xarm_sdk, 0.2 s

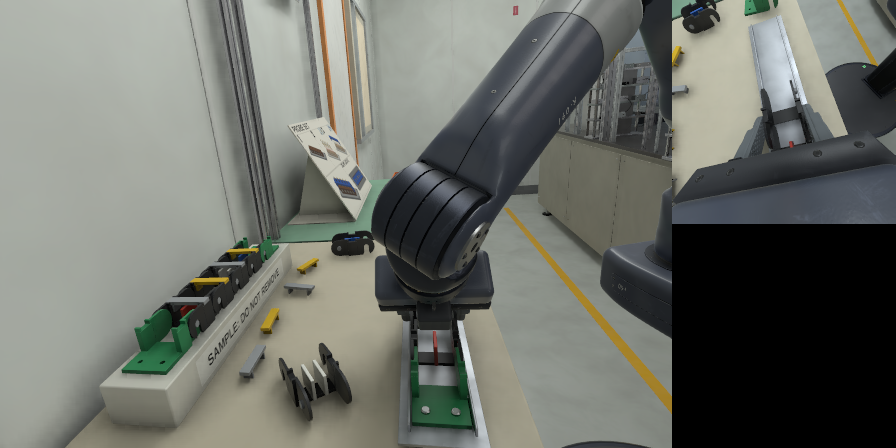R 499 36 924, -22 -63 -74, -95 30 2, 54. Base. Camera 641 441 1179, -8 -95 -30, -99 12 -11
arm.set_servo_cartesian([498.8, 36.4, 924.5, 178.1, -42.2, -106.4])
arm.set_gripper_position(414)
base.move(0.0, 0.0, 0.0)

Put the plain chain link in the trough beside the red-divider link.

arm.set_servo_cartesian([498.6, 36.8, 912.9, 178.3, -42.1, -106.5])
arm.set_gripper_position(336)
